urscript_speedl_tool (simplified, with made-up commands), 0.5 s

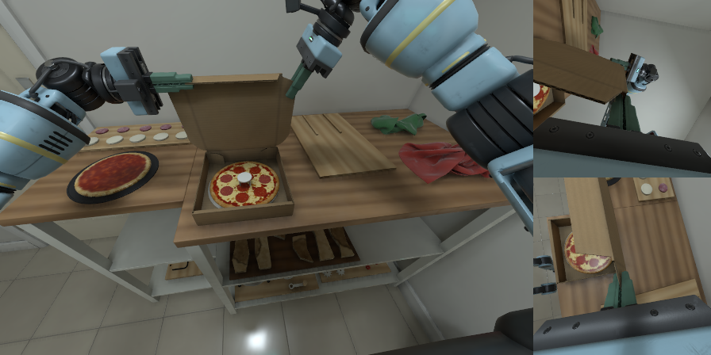R 60 145 461, -46 88 12, -13 -20 97, 2. L -162 105 397, 99 0 13, 1 -100 -8, 2. Base. Camera 375, 0 68 73, 100 0 0

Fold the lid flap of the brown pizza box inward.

right: speedl(in_tool([0.000, 0.000, 0.000, 0.00, 0.00, 0.00]), a=5)
right: rq_move(255)
left: speedl(in_tool([0.013, -0.035, 0.000, 0.00, -0.01, 1.43]), a=5)
left: rq_move(255)
set_base([0.000, 0.000, 0.000])
